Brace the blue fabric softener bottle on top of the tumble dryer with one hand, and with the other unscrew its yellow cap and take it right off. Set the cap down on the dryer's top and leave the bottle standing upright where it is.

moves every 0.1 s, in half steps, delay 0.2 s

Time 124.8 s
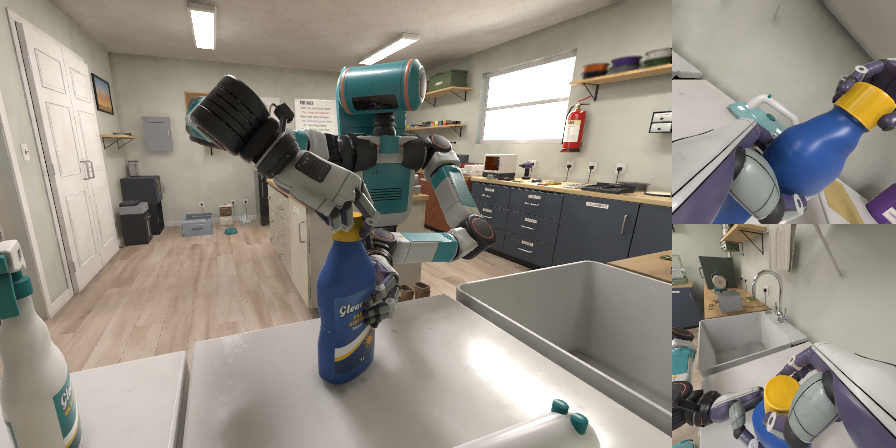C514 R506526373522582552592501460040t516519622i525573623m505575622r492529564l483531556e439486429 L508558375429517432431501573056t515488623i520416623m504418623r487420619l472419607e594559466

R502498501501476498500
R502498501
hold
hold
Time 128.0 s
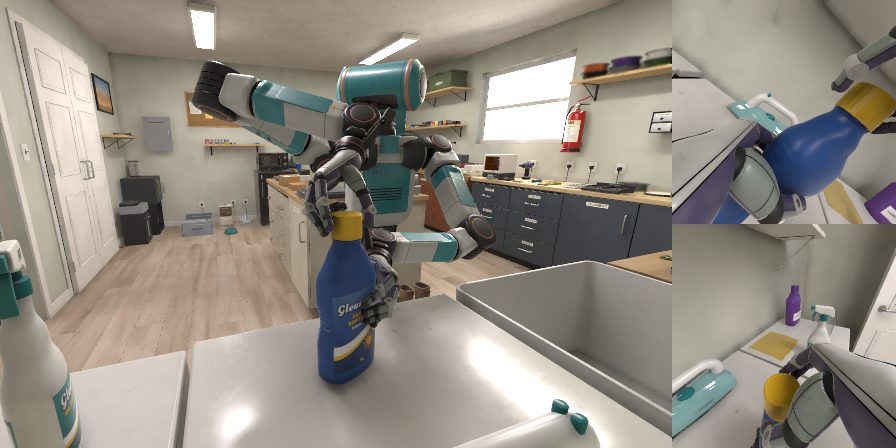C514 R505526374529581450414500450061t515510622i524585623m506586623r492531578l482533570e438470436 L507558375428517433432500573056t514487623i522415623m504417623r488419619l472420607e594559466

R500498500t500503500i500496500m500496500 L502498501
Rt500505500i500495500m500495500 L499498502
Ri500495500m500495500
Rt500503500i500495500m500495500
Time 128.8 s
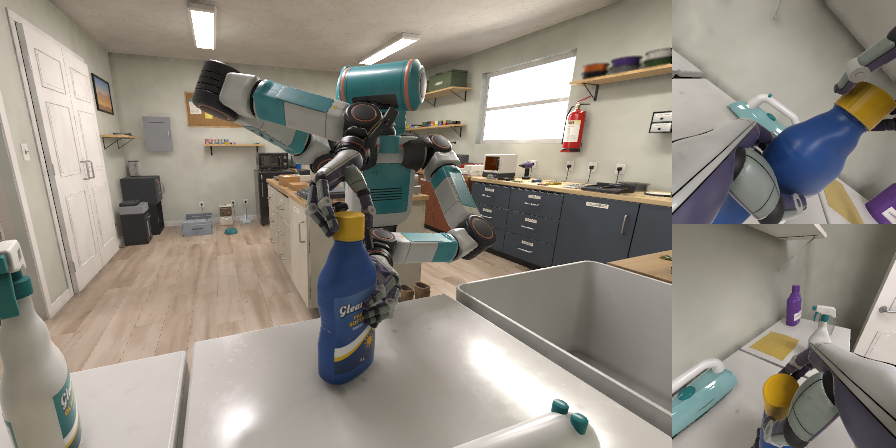C514 R505526373529582450414500449049t515515622i524579623m506579623r492531578l482533570e439469436 L507559375428517433432500573056t515487623i522415623m504417623r488419619l472420607e594559466

hold
Rt500503500
hold
Rt500498500
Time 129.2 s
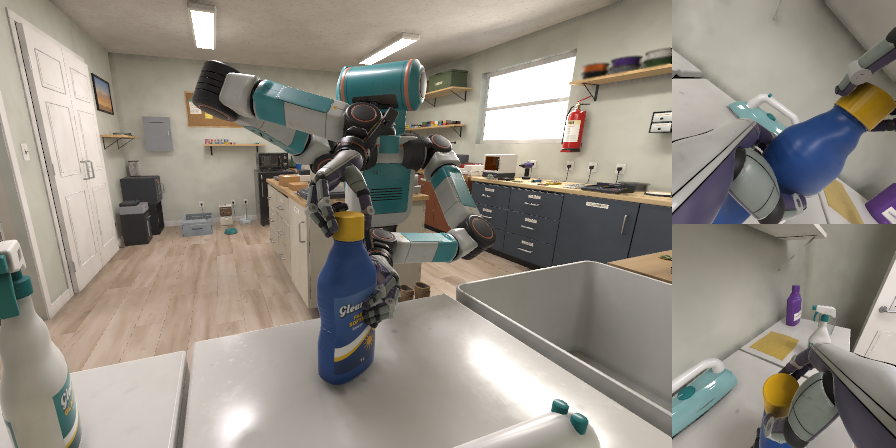C514 R506526373529582450414500449048t515518622i524580623m506581623r492531578l482533570e439469436 L507559375428517433432500573056t515487623i522415623m504417623r488419619l472420607e594559466

Rt500505499i499496500m500495499r500500498l501500499
Rt501512497i499492500m500492498r500499496l501499496
Rt501517496i499490500m500490498l502499496
Rr500499496l502499496
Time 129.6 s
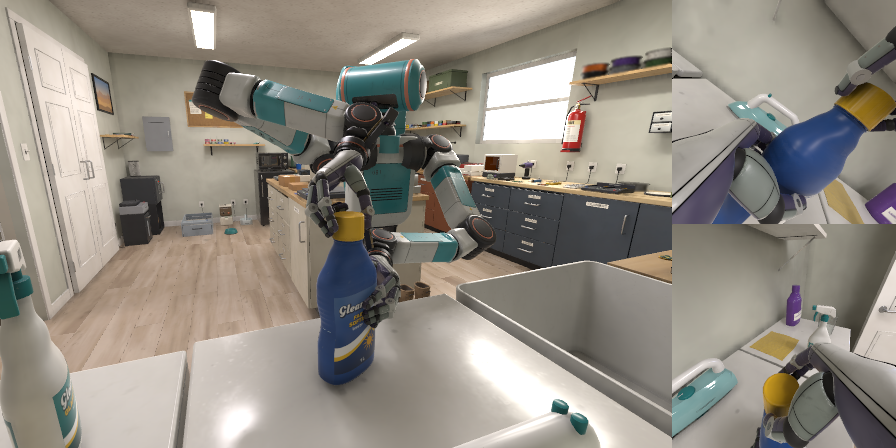C514 R506526373529582450414500449047t515518622i524580623m506580623r492531578l482533570e439469436 L507559375428517433432500573056t515487623i522415623m504417623r488419619l472420607e593559466

R499498502500490500500t501517496i499490499m500490498r500499496l502500496
R498498499500472500500r500499496l501499496
R496498498500452500500r500499496l501499496
R495498498500436500500i500492499r500499496l500499496
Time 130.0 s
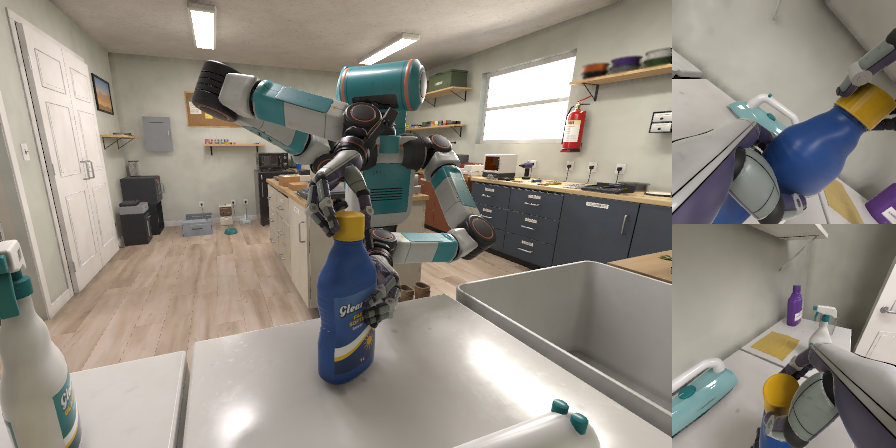C514 R506526373531582451415500447044t516519622i524578623m506578623r492530574l483531565e438470436 L508559375428517433432500573056t515487623i522415623m504417623r488419619l472420607e594559466

R496500498500428500500
R497500497500428500500r500499496l500500497
R497500497500428500500r500499496
R500500496498426499500
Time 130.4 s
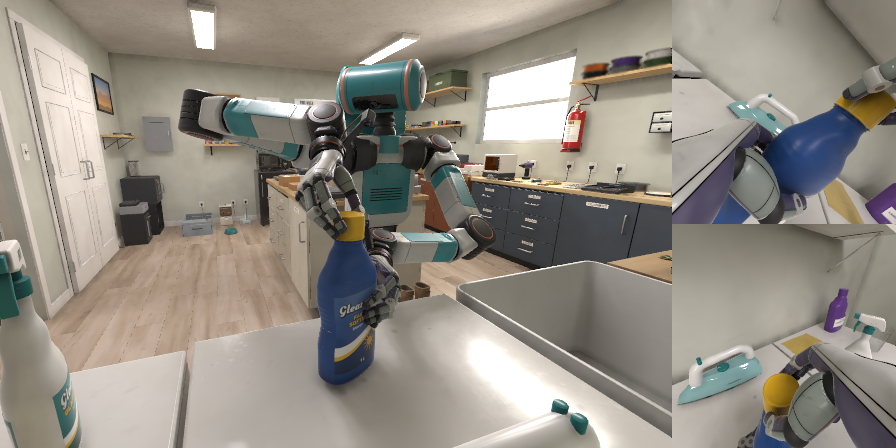C514 R505526373548582469446500416043t516519622i524577623m506578623r492529569l483530560e423483447 L507559375428517433431500573056t515487623i522415623m504417623r488419619l472420607e594559466

R500500496498428499500r500500497l500501499
R500500496497432501500
R502500496499436502500e508492486
R502498496500438500500r500501498
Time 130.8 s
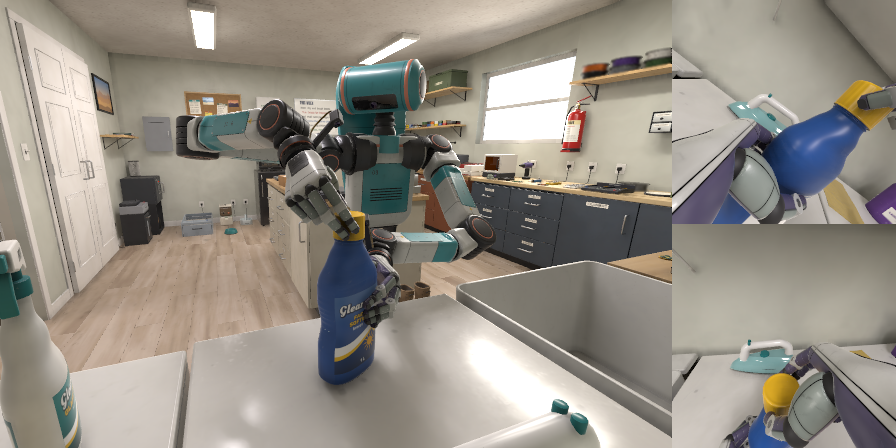C514 R505526373557582499497501400043t516519622i524577623m507578623r492528566l483531557e416493453 L508559375428517432431500573056t515487623i522415623m504417623r488419619l472420607e594559466

R502500496500436500500
R504498495498432499500e538480451
R506498496498428499500
R506498496498426499500
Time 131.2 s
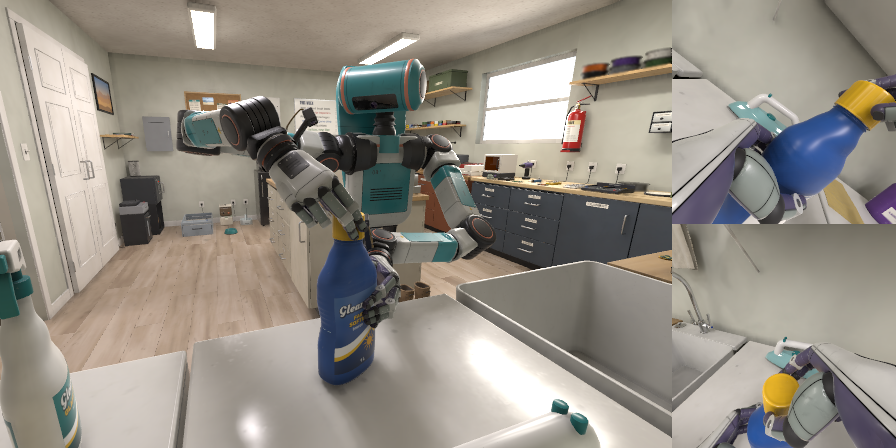C514 R505526373551582525543501410043t516519622i524577623m507578622r492529564l483531556e420489448 L507559375428517432431500573056t515487623i522415623m504417623r488419619l472420607e593559466

R507498499498426499500t499518495
R509498500500426500500 Lt506446472i499531497l500502500
R509498500500428500500
R508498501500438500500
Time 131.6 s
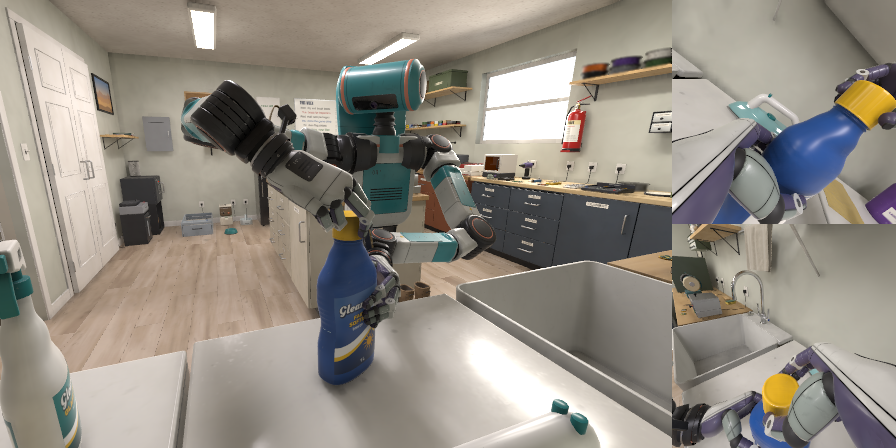C514 R505526372531582547584500445043t517519622i524577623m506577622r492529564l483531556e433486434 L507559375428517432431500573056t515487623i522415623m504417623r488419619l472420607e593559466

R505496502500452500500 Ll500499500
R503492503499472502500
R501486503
L499498502l501502500
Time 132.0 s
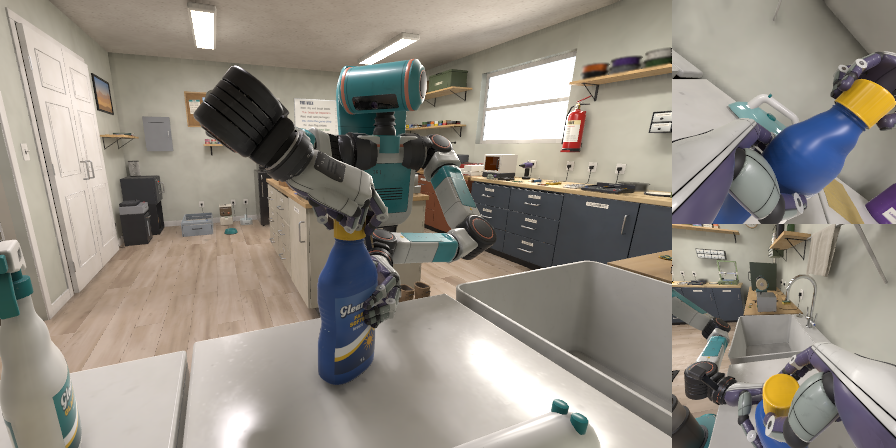C514 R506526372508582556599499487043t515518622i524576623m507577622r492529564l483531556e451485421 L508559375428517432431500573056t515487623i521414623m504417623r487419619l472420607e594559466

R498494504 Ll501503501
hold
Ll500501500
Ll500502500
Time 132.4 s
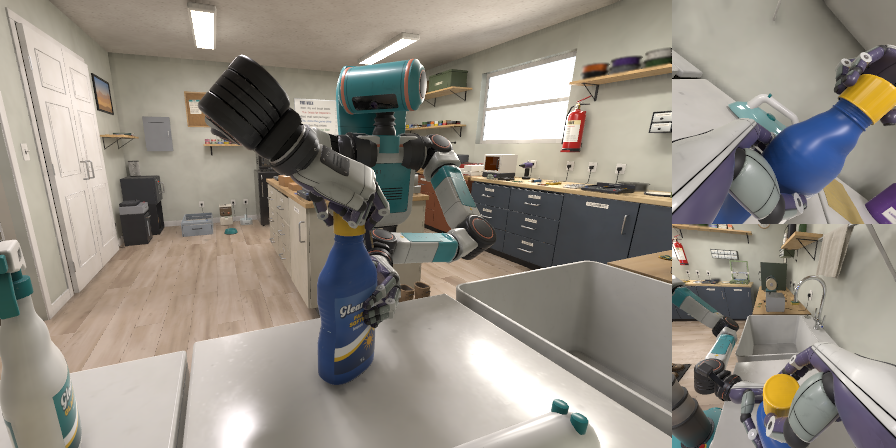C514 R506524372505582556600500492043t515518622i524576623m507577622r492529564l483531556e453484420 L508559375428517433432500573056t516487623i521414623m504417623r487419619l473420607e594559466

R499498502
hold
R501496503 Lt505446472l499499500
hold
